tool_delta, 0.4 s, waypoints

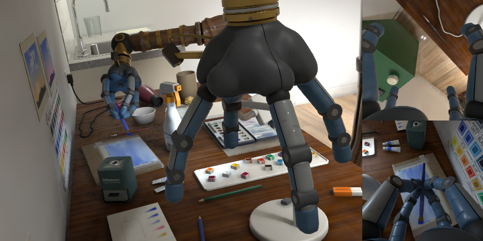R -243 388 1211, -4 64 -77, -72 51 46, 8, tips 0 -14 177, 14 2 177, 2 14 177, -14 -2 176. L 69 237 448, 0 100 0, -23 0 97, 195, tips 0 110 179, 110 0 179, 0 -110 179, -110 0 179. Base. Camera 526, -4 34 94, 99 12 0

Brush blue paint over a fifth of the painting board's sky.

R497503503501502501492t504518488i475485481m484475483r520516487 L500500500 B500500500
